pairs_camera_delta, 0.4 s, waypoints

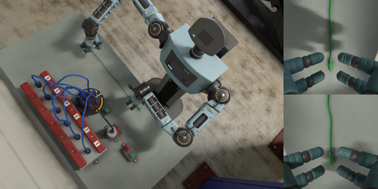R -316 -294 1349, -17 32 93, -76 55 -33, 20, tips 19 -18 109, 19 18 109, -19 18 109, -19 -18 109. L -33 49 1285, -17 32 93, 75 -57 33, 20, tips 19 18 109, 19 -18 109, -19 -18 109, -19 18 109. Base. Camera 1263, 17 -32 -93

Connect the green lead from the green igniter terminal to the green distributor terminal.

R: position x=-10 y=+16 z=+51 rotation rx=+0.5 ry=-0.4 rz=-1.2 thumb thumb_x=+0 thumb_y=+0 thumb_z=+0 index index_x=+0 index_y=+0 index_z=+0 middle middle_x=+0 middle_y=+0 middle_z=+0 ring ring_x=+0 ring_y=+0 ring_z=+0 | L: position x=-8 y=+19 z=+50 rotation rx=-0.4 ry=+0.1 rz=+0.9 grip=+1 thumb thumb_x=+0 thumb_y=+0 thumb_z=+0 index index_x=+0 index_y=+0 index_z=+0 middle middle_x=+0 middle_y=+0 middle_z=+0 ring ring_x=+0 ring_y=+1 ring_z=+0
